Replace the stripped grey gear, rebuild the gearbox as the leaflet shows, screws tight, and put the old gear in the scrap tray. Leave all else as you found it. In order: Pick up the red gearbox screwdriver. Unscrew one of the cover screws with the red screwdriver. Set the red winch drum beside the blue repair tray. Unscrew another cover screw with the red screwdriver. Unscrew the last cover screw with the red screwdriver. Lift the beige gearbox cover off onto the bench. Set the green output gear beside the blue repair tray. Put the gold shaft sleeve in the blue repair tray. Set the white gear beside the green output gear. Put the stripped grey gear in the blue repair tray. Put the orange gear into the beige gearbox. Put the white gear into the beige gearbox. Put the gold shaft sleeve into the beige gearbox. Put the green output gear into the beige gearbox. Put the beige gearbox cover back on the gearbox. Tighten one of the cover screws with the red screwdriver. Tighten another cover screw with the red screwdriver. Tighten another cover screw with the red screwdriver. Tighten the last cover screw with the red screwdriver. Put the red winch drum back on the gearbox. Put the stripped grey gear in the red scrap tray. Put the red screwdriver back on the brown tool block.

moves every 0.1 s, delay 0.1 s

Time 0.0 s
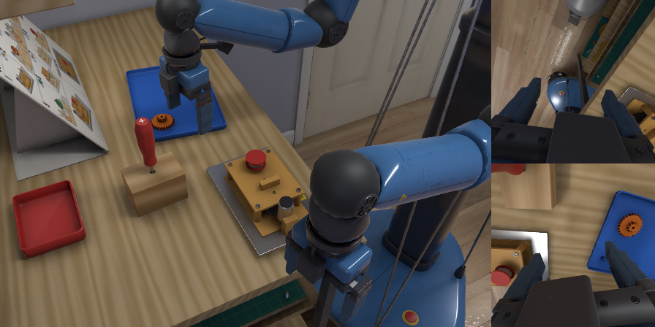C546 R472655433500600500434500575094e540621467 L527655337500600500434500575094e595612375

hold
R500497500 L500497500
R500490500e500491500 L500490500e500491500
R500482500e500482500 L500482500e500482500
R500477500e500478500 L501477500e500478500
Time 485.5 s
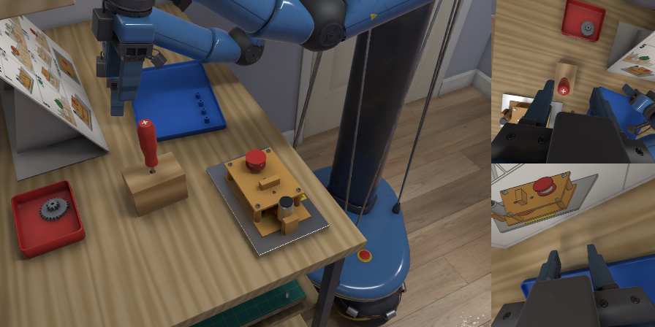C546 R425675466481598490480506598042e500655503 L450613403474596492453495588056e531598429

R498479499497500506500
R495459497494500513500
R494455497493500514500
R495461498494500512500
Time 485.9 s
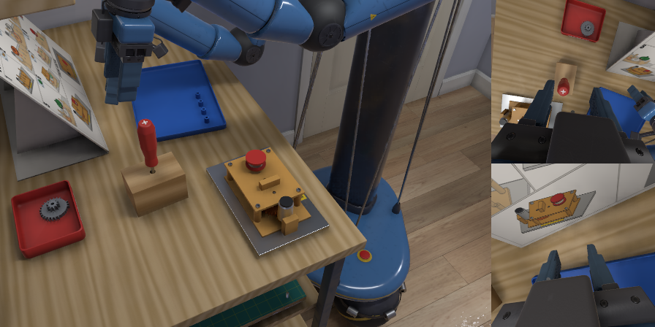C546 R424664465469594485479509597042e500655503 L450613403474596492453495588056e531598429

R497477499496500507500
R499493499
hold
hold
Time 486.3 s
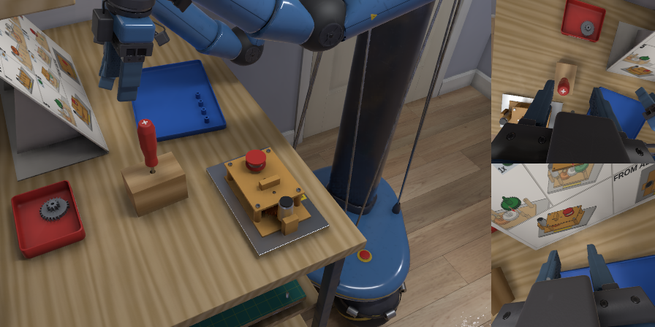C546 R422655464461590480478512597042e499655503 L450613403474596492453495588056e531598429

hold
hold
R501500500
R501500500
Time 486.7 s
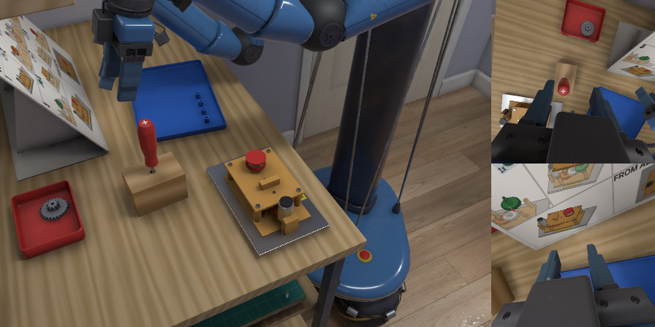C546 R423655464461590480478512597042e499655503 L450613403474596492453495588056e531598429

hold
hold
hold
hold
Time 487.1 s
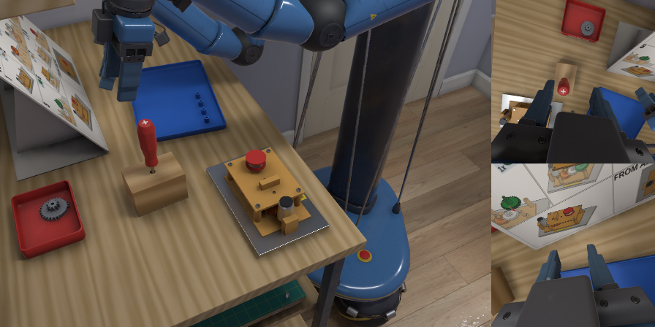C546 R423655464461590480478512597042e499655503 L450613403474596492453495588056e531598429

done
